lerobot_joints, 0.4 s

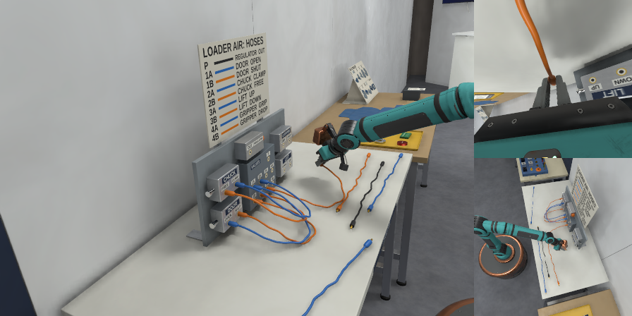R joints 2 1 113 -30 24 40, 787 -71 69, 67 -23 -70, 32 95 0, 13. Camera 63 1135 650, 66 -66 -36, -73 -68 -8
{"j1.pos": 1.9, "j2.pos": 1.0, "j3.pos": 113.4, "j4.pos": -30.3, "j5.pos": 24.3, "j6.pos": 39.8, "grip.pos": 12}

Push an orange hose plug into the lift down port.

{"j1.pos": -0.2, "j2.pos": 1.2, "j3.pos": 113.2, "j4.pos": 4.4, "j5.pos": 20.2, "j6.pos": -5.2, "grip.pos": 0}
